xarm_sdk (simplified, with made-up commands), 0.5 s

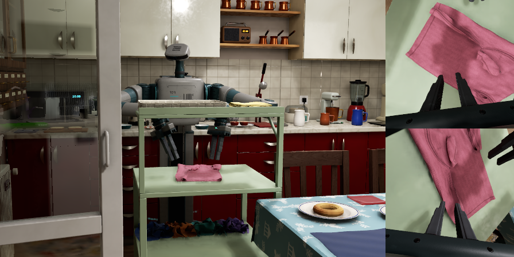R 651 -130 893, 16 38 -91, 66 65 39, 24. L 636 86 884, 19 -21 -96, -86 -50 -6, 31. Base. Camera 2793 -467 1301, -97 20 -12, 20 98 1
right.set_servo_cartesian([651.4, -129.7, 893.2, 157.0, -8.2, 137.9])
right.set_gripper_position(159)
left.set_servo_cartesian([635.8, 86.0, 884.3, -176.4, -16.2, -60.7])
left.set_gripper_position(205)
base.move(0.0, 0.0, 0.0)

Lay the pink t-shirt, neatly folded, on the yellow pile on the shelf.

right.set_servo_cartesian([610.2, -56.6, 885.9, 161.2, -21.7, 120.5])
left.set_servo_cartesian([688.7, 87.5, 877.2, -176.7, -22.6, -40.7])
base.move(0.0, 0.1, 0.0)
